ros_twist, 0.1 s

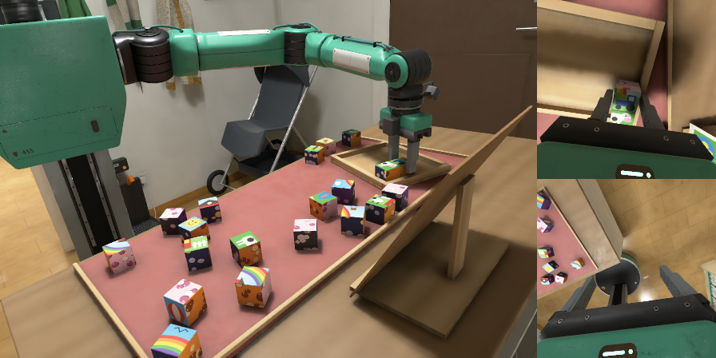R 515 -199 330, 0 0 -100, 0 -100 0, 110. L 521 665 50, -1 0 -100, 100 -9 -1, 46. Base. Camera 1077 73 385, -83 38 -41, 46 88 -11

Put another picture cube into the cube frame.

right_twist: {linear: {x: 0.000, y: 0.000, z: 0.000}, angular: {x: 0.00, y: 0.00, z: 0.00}}
right_gripper: {position: 0.110}
left_twist: {linear: {x: 0.009, y: -0.020, z: 0.130}, angular: {x: -0.02, y: 0.02, z: 0.08}}
left_gripper: {position: 0.046}
cmd_vel: {linear: {x: 0.000, y: 0.000}, angular: {z: 0.00}}
